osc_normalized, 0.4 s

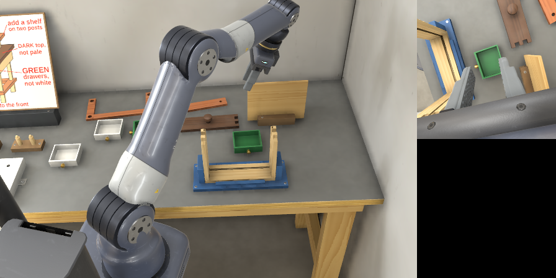R 563 -174 233, -10 37 -92, 97 24 -1, 36. Base. Camera -421 -369 984, 68 23 -69, 25 -97 -6

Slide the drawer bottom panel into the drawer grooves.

[0.521, -0.083, -0.058, -0.361, -0.099, -0.010, 0.35, 0.000, 0.000, 0.000]
